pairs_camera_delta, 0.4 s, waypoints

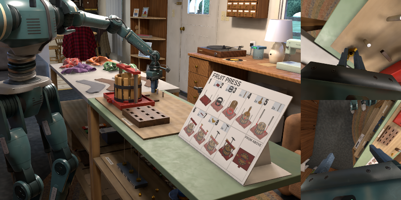R -346 -321 1098, -1 96 28, 44 -24 86, 110. L 24 -59 2006, -1 96 27, -55 22 -81, 19. Base. Camera 519, 1 -96 -28

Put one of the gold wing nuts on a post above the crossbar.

L: position x=-10 y=-83 z=-66 rotation rx=-0.1 ry=+15.2 rz=+3.9 grip=-19 | base forward=+0 left=+0 turn_left=+0.0
